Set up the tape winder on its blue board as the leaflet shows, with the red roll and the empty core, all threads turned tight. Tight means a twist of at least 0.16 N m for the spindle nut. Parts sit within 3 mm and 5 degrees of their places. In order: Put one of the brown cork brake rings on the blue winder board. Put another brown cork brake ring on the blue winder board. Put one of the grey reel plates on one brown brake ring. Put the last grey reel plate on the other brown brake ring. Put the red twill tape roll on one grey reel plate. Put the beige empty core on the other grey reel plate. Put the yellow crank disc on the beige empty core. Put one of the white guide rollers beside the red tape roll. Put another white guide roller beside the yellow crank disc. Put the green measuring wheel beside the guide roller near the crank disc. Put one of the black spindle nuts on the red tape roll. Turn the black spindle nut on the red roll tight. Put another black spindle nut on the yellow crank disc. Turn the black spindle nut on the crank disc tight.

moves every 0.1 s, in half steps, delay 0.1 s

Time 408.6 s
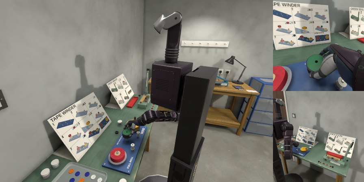C522 R488649428451579462439500579039t512504604i512572605m506537553r491536547l482535543e587622450

R500512500
R498508499
hold
hold
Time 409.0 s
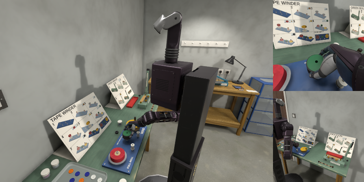C522 R488651428451579462439500579039t512504604i512573605m506537553r491536547l482535543e587622450

R498508499
R498518499
R498528499
R498532499
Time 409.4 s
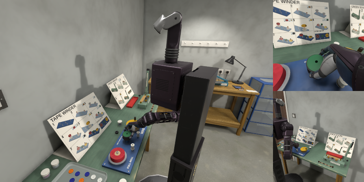C522 R488653428451579462439500579039t512504604i512572605m506537553r491536547l482535543e587622450

R500528500
R500516500
R498508499e496500509
Re496500509
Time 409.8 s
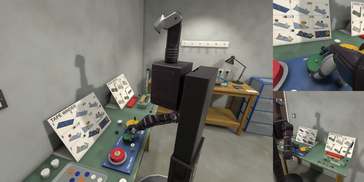C522 R488658428451579462439500579038t512504604i512573605m506537553r491536547l482535543e587622449

Rt502522498
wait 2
Rt501511500i501489500
Rt499500500i500499500
Rt500498500i500502500
